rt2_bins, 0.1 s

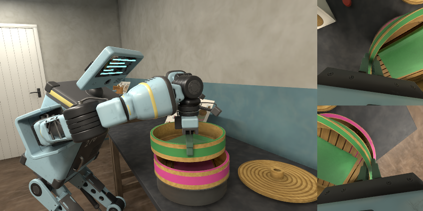R 620 -239 1003, 0 0 -100, 18 -98 0, 10. L 569 36 1003, 0 0 -100, 18 -98 0, 10. Base. Camera 688 -827 1267, -26 95 -18, 96 26 -6

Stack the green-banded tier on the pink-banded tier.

0 131 125 124 128 128 128 254 131 125 124 128 128 128 255 128 128 128
